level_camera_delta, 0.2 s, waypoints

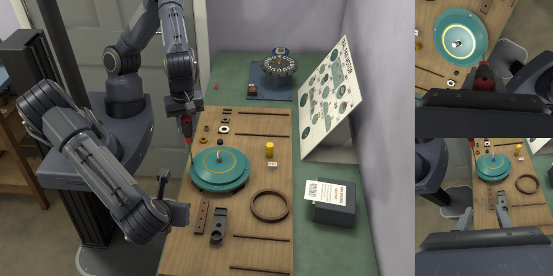R -129 746 594, 12 71 70, 99 0 -16, 50. L -112 759 910, 0 100 0, -98 0 -22, 31. Base. Camera 958, -4 66 75, 100 6 0

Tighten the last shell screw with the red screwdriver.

R500500500500500500500 L503504501500562500469 B500500500
